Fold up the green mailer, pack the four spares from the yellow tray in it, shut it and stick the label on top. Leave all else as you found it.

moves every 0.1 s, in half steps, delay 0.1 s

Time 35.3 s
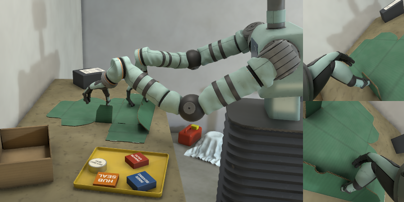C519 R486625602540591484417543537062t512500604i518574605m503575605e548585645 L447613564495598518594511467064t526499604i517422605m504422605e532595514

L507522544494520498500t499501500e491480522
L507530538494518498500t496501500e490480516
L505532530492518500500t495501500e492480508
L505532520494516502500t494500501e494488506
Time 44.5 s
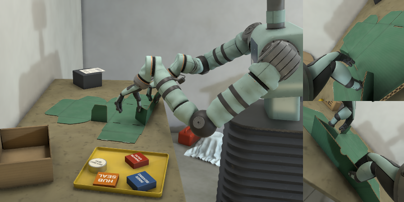C519 R504621595493600500400493504000t513537602i514547604m503546604e562594661 L480618562507600499599493485059t512495605i517424605m504424605e543607510

L522500513500500496500t502501500e498496500
L518500509500500496500e500500502
L512500506t502502500
Rt499518491i503484493 L508500502
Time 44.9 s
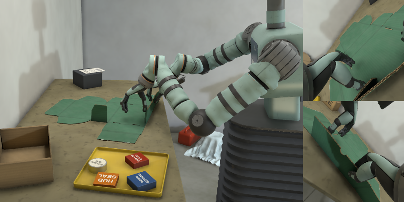C519 R504621595493600500400493504000t513537602i514547604m503546604e562594661 L485619566510599499598490485059t513495605i517424605m504424605e542607510

Lt501503500
hold
hold
Lt500504499
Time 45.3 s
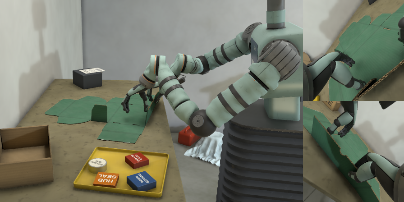C519 R504621595493600500400493504000t512536602i514546603m503546604e562594661 L485619566511599499598489485059t513495605i517424605m504424605e543607510

Lt500504499
Rt500520489m501496498 Lt500505499
hold
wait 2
Rt499520490 Lt499505500
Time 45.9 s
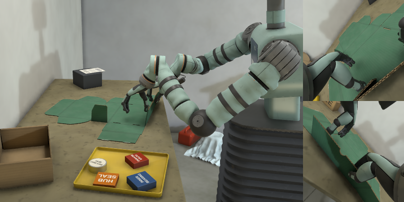C519 R504621595493600500400493504000t512536602i514546603m504545604e562594661 L485619566511599499598489485060t513496604i517424605m504424605e543607510

hold
hold
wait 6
L500498500
L492496498
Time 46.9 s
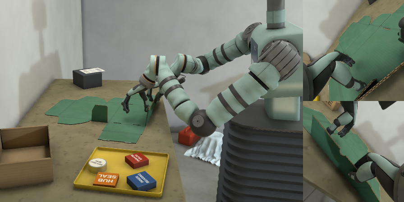C519 R504621595493600500400493504000t512536602i514546603m504545604e562594661 L485619566511599499598489485061t513498605i517424605m504424605e543607510

L484494492500500504500t499503499
L476490485500500506500
L471488479500500508500t499500500
L475488473500500508500
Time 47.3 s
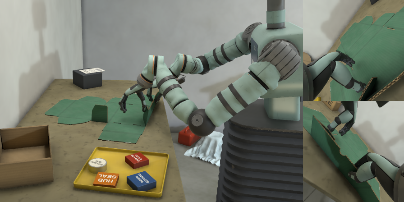C519 R504621595493600500400493504000t512536602i514546603m504545604e562594661 L482618564509600499599491485063t512500604i517424605m504424605e541606508

L481486467502500508500t500499500
L487480464502500508500t501498500
Rt500521489m500497499 L493474464500500508500t501498500
L499470470500498506500
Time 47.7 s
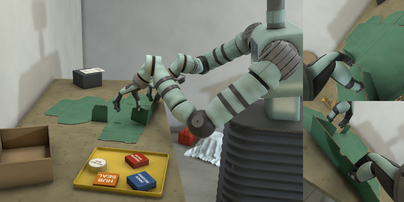C519 R504621595493600500400493504000t512536602i514546603m504546604e562594661 L477615557502600500599498485062t512499604i517424605m504424605e540605502

L503468480500500504500
L500466492500500502500
L496470498
L498480502
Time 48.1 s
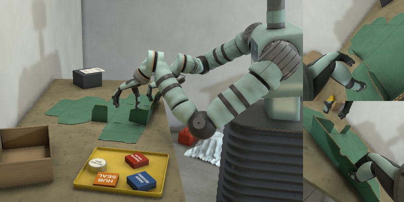C519 R504621595493600500400493504000t512536602i514546603m503546604e562594661 L477609552499600500599501486061t513498604i517424605m504424605e540604500

L500492502
hold
hold
R502504502t500511495i502491496m500498499 Lt500493500i500505500m500506500
R502500500500500500500t501500500i500499500m500499500 Lt500487500i500510500m500511500
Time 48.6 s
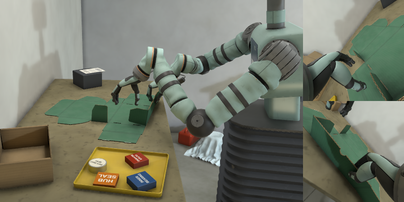C519 R504621595493600500400493504000t512536602i514546603m503546604e562594661 L476607552499600500599501486061t513498604i517424605m504424605e539603501

Rt500499500i500501500m500501500 Lt500487500i500511500m500512500
Rt500499500i499502500m500502500 Lt500490500i500511500m500510500
Rt499499500i499502500m500503500 Lt500492499i500505499m500503499
Rt499498500i499503500m500503500 Lt500501500i500502500m500501500
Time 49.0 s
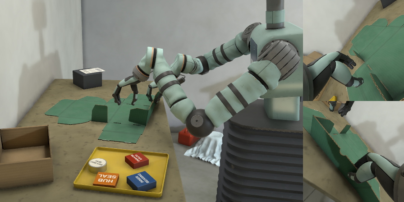C519 R504621595493600500400493504001t512534602i514548604m503547605e562594661 L476607552499600500599501486036t513485604i517436606m504437605e539603501

R502492500t500489501i500510501m500510500 Lt500501500i500501500
R502484502t500482501i501516501m500511500 L504496502t501489498i500510498m500505499
R502470506t501479501i501520501m500514500 L512496508500502502500t500499500i500502500m500502500
R504456512500502500500t500479501i501521501m500515501 L527496517t500494499i500504499m500503499
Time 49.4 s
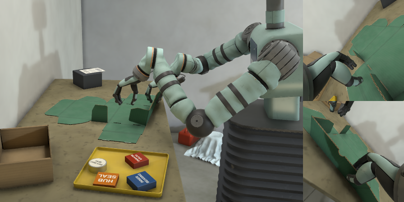C519 R504620595493600500400493504020t512524603i514557604m503556605e561594661 L476607553499600500599501486029t513481604i517441605m504439605e539603501

R509450528500504502500i501513501m500514501 L545494533500502502500t499504501i500496501m500499501e510512516
R511454548500506504500i503505500m500511500 L561494546500504504500
R512470566500508506500 L572500552500506506500
R512490576502510506500t501498500 L573510550502508504500
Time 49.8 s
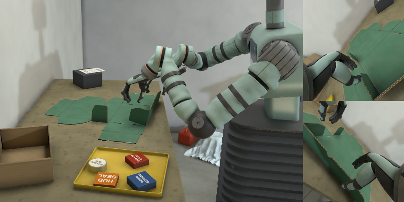C519 R505610604491600500401491507058t512504604i516575606m503574605e564589668 L487606561496600501598504483028t512481604i517440605m504439605e544608506

R510506572502512504500 L561526540502506504500
R506518558502510504500 L543540527500504502500
R503520538502506504500 L524546511500504500500
R501516520500504502500 L512544502e507506472
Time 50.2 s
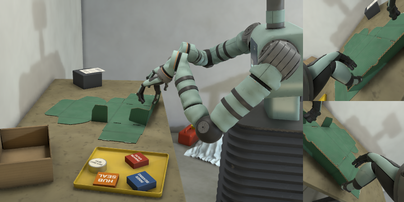C519 R506611617487599502402487514060t513502604i517575605m503576605e572589676 L498612569493600501598507479029t512481604i517440605m504439605e549612507

R500508508 L504534498
L502520498
L502508498
hold
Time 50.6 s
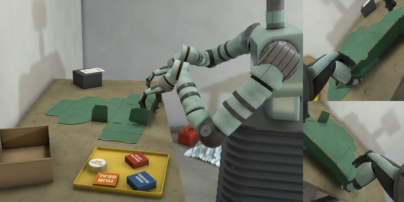C519 R506614620487599502402487516061t513502604i517575605m503576605e574589678 L499620569493600501597507478029t512481604i517440605m504439605e550613503

hold
hold
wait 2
R504496496
hold
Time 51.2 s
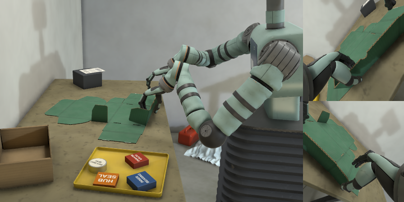C519 R506614620487599502402486516061t513502604i517575605m503576605e574590677 L499620569493600501597507478029t512481604i517440605m504439605e550613503

R502498498
L502498498
hold
Lt500495500i500505500m500505500
L506496498
Lt500495500i500505500m500506500
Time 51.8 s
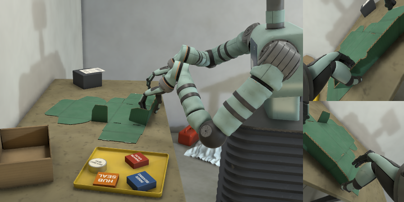C519 R506614620487599502402487516061t513502604i517575605m503576605e574590677 L499620569493600501597507478027t512481604i517441605m504440606e550614503

L504498498t500496500i500505500m500506500
Lt500497500i500505500m500506500
Lt500497500i500505500m500506500
Lt500496500i500505500m500506500
